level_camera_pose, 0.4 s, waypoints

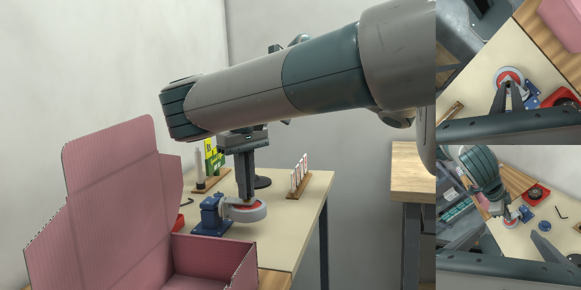R 131 232 1110, -44 74 -51, -40 34 85, 128. L 42 385 1006, 0 100 0, -86 0 -52, 12. Base. Camera 494, -2 24 97, 100 8 0
R533558527456574449460534585128 L510596501500600500414500448012 B500500500

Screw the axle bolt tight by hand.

L510596501500600500411500545000
